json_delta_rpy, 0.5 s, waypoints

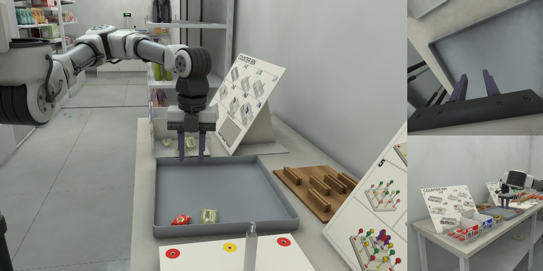R 580 -61 931, 0 1 -100, 89 -46 -1, 35. Base. Camera 274 -707 1247, 44 83 -35, 89 -46 2

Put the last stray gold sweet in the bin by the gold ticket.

{"arm": {"position": {"x": -31.6, "y": -147.6, "z": -27.5}, "rotation": {"roll": 0.1, "pitch": 0.0, "yaw": -3.2}}}
